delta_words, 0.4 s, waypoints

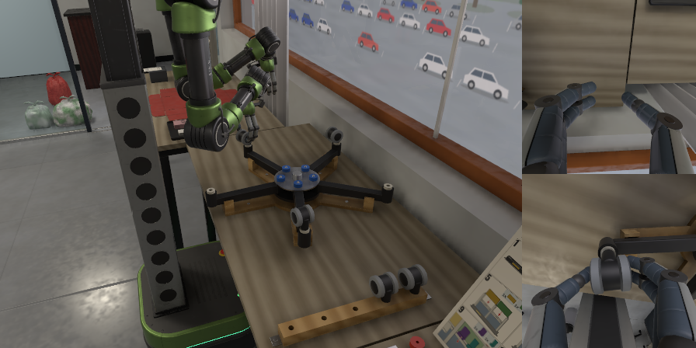R -78 610 1342, -3 100 -9, 62 -5 -78, 41, tips 0 -28 144, 12 30 146, -12 31 146. L 22 519 1611, 9 99 8, -22 -5 98, 36, tips 0 27 145, 12 -26 146, -12 -27 147. Base. Camera 740, -2 50 86, 100 3 0

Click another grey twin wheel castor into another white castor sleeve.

R right 1 up 3 near 1 tipaway 0 close 14t500509498i500491499m500491499 L right 0 open 1t500500500i500500500m500499500 B500500500
